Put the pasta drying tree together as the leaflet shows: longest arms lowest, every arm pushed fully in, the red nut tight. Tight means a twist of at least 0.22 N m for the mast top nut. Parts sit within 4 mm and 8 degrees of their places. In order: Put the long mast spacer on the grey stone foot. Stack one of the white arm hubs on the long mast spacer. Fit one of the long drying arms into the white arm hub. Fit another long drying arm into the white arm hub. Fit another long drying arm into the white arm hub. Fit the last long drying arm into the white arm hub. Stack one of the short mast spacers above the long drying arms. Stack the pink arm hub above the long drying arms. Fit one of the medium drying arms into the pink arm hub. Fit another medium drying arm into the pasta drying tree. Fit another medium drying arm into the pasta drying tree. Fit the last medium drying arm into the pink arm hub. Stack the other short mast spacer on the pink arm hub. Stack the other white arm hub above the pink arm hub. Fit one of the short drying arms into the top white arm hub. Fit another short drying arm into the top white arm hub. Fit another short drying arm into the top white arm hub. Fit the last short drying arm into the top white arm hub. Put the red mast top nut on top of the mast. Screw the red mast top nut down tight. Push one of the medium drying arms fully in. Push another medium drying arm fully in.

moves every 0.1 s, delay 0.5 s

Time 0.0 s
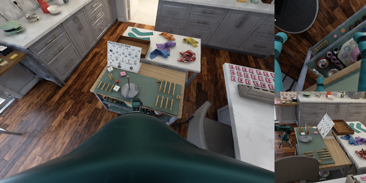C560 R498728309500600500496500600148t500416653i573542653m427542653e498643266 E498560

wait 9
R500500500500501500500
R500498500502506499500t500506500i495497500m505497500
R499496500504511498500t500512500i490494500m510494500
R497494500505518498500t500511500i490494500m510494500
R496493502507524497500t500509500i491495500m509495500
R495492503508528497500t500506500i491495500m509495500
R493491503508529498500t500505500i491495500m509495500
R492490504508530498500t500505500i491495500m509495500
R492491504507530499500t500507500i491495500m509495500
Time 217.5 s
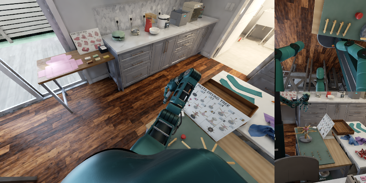C550 R555644354482596479527485405079t500452653i541524652m459524652e534610300 E465550

R501501501 B500500441
R501501501500501500500 B500500433
B500500429
B500500429
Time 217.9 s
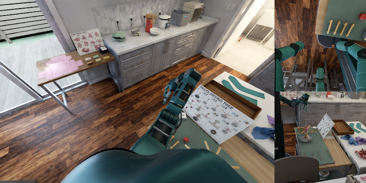C550 R554644354482596480527485405079t500452653i541524652m459524652e535610299 E465550

B500500435
B500500445
B500500460
B500500476
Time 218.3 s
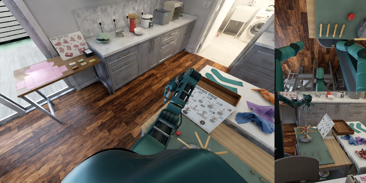C550 R555644354481596480526485405079t500452653i541524652m459524652e534610299 E465550

R498500501
R498500500500499500500
R498500500
hold
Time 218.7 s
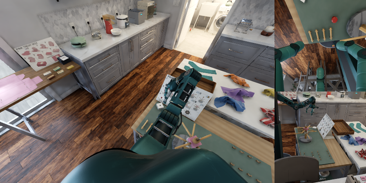C550 R555644354481596480526485405079t500452653i541524652m459524652e534610299 E465550

hold
hold
E498499
E484499
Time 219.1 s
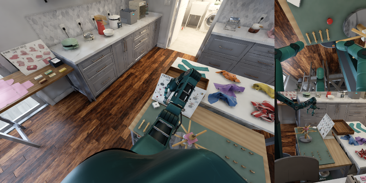C550 R554644354481596480526485405079t500452653i541524652m459524652e534610299 E465550

E456500
E421500
E392500
E379500
E385500
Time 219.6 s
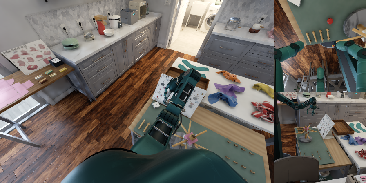C550 R554644354481596480527485405079t500452653i541524652m459524652e533610299 E465550

E410500
hold
hold
hold
